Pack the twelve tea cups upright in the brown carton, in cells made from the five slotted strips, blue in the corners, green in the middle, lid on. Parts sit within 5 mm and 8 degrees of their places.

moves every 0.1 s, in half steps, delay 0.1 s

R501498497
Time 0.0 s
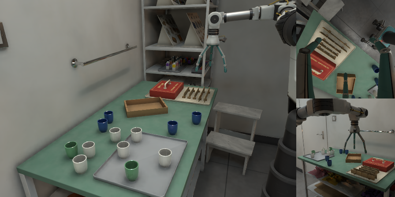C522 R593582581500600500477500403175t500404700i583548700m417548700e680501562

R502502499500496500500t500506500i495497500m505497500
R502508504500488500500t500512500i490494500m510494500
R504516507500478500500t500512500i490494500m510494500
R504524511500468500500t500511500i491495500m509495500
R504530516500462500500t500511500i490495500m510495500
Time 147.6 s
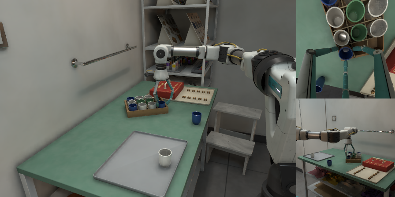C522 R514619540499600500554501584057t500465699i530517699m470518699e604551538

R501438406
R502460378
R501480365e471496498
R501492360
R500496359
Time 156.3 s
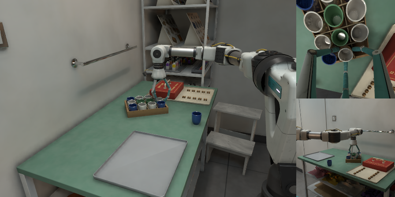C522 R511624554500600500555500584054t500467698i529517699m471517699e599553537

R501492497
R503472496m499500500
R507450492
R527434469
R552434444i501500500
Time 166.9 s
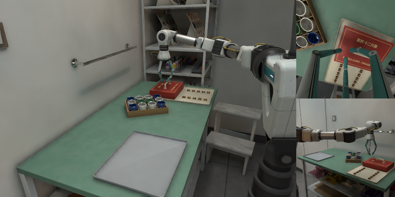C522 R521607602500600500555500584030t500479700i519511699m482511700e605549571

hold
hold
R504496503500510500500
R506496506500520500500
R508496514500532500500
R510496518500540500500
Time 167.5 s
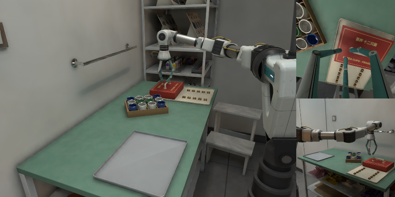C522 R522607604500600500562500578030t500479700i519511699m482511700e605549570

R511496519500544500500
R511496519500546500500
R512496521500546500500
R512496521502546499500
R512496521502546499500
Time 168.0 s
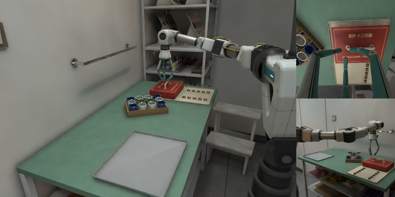C522 R524607609500600500585500553030t500479700i519511699m482511700e604549570

R512496521502546499500
R512496521501546502500
R512496521501548502500
R513496520500548500500
R512496521500546500500
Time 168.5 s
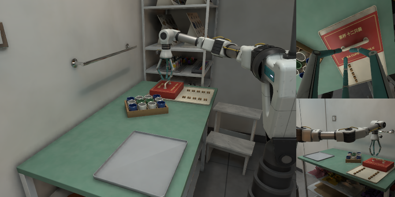C522 R526606614500600500598500520030t500479700i519511699m482511700e604549570

R511496519500546500500
R512496521500546500500
R513496520500546500500
R512496521502546499500
R511498519502546499500
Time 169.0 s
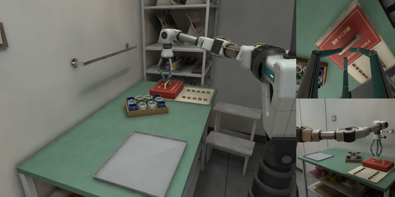C522 R529606619500600500599500485030t500479700i519511699m482511700e603549570

R510498518502542499500
R509502513501532502500
R507506508501522502500
R505508502
R504508498
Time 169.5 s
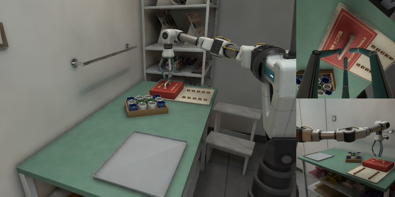C522 R530608622500600500593500463030t500479700i519511699m482511700e603549570

R503506496
hold
hold
hold
R502512499500502500500
R502526499
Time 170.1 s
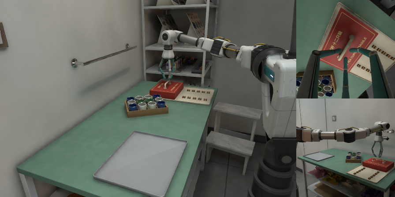C522 R530609622500600500593500463030t500479700i519511699m482511700e603549570

R502534499
R503530496t500503500i498499500m503498500
R503520496t500508500i493496500m505497500
R503510496t500510500i491495500m505497500
R503504496t500505500i496498500m505497500
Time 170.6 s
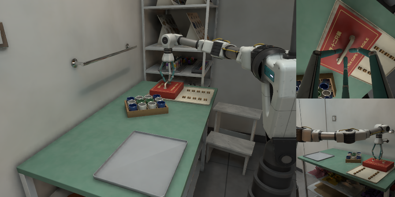C522 R530616623500600500592500462020t500485700i514509700m485509700e603552570

Rt500500499i501500500m505497500
Rt500509497i490492496m511493496
Rt500519493i478486490m521487490
Rt500526490i470481485m528482484
Ri475483486
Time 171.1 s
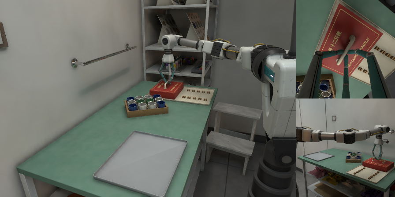C522 R530616623500600500592500462006t500488699i505507698m495507698e604552570

Ri477483487m522483487
Rm522484488
hold
hold
R504494498
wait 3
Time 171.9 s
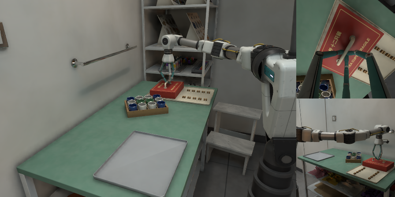C522 R530616623500600500592500462005t500488699i504506697m496506697e604552570

R501476497t500523491i478484488m521484488
R500456496
R495430487500504500500
R489416472500508500500
R475412445500518500500
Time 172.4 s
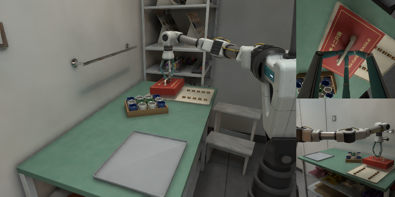C522 R529607621500600500592500460005t500488699i504506697m496506697e602549570

R462420418500528500500
R450440397500538500500
R445458387500542500500
R442474381499544498500
R441484380499544498500e467498490
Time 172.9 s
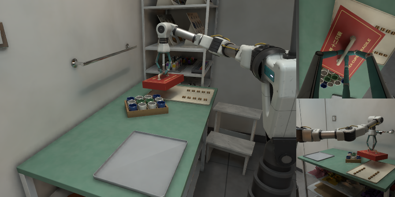C522 R519595601500600500578500438005t500488699i504506697m496506697e599547569

R440492378499544498500e459504488
R441494380500546500500e457506487
R441496380498546501500e448508485
R441496380498546501500
R440498378498544501500
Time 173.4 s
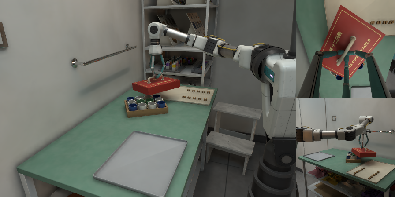C522 R505594576500600500553500415005t500488699i504506697m496506697e590547567

R441500380500544500500
R443504383500544500500
R448508392498540501500
R462514418498530501500
R476516447498520501500
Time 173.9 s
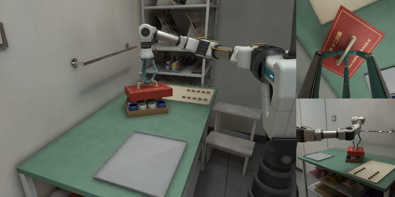C522 R492596552500600500525500403005t500488699i504506697m496506697e577549561

R490516474
R496512489
R502506495
hold
hold
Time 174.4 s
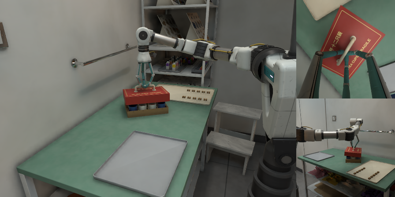C522 R491599549500600500521500402005t500488699i504506697m496506697e576551561

hold
R503504496507500501500
R501514493514500501500
R501526493517500502500
R501536493
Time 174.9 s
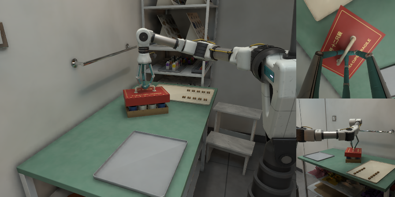C522 R491602549500600506521506402005t500488699i504506697m496506697e576551561

R501542497507500501500
R504544498
R501540497
R501534497i479484489m521484489
R503524496t500515494i487488493m513489493
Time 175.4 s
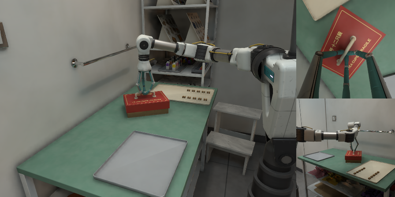C522 R491611549500600509521509403005t500488699i504506697m496506697e577555561

R503516496t500501498i503497499m497498499
Rt500491501i514504502m486504502
Rt500490501i516505502m485505502
Rt500491502i516506503m485505503
Rt500497500i505502501m495502501
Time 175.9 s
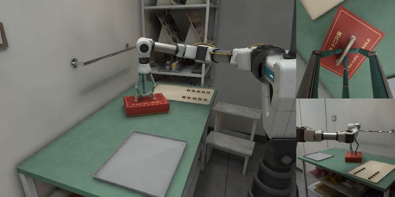C522 R491613549500600509521509403033t500477700i520511699m480511699e577556561

Ri499500500m500500501
Rt500501500i498499500m502500500
hold
R502498499
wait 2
R501474497
R504446498t500498500i502501500m498501500
R511412494t500492500i506504500m493504500
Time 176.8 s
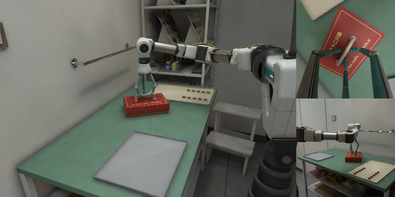C522 R491612549500600509521508403033t500477700i520511700m480512700e577555561

R523392492t500487500i511507500m489506500e505456504
R542386489t500484500i514508500m486508500e522440511
R558390484t500485500i514508500m486508500e536432517
R560410485e541436516
R550432486e536448512
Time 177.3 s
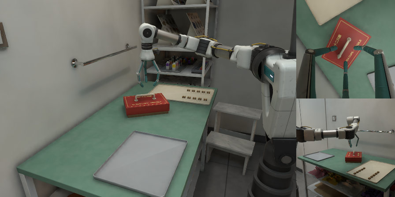C522 R498590548499600509521509403074t500456700i537522700m462522700e582542563

R530460493
R515480494
hold
hold
hold
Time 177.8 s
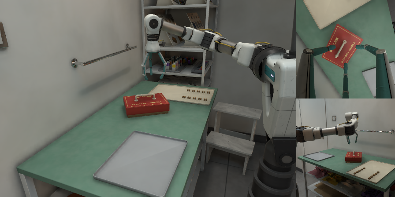C522 R503584547499600509521509403079t500454700i540523700m460523700e584538564

hold
hold
hold
hold
hold
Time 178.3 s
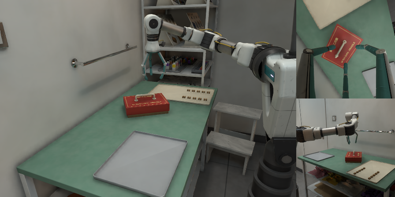C522 R503584546500600509521509403079t500454700i540523700m460523700e584538564

hold
hold
hold
hold
hold
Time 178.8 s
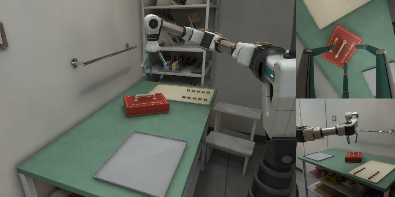C522 R503584546500600509521509403079t500454700i540523700m460523700e584538564

done
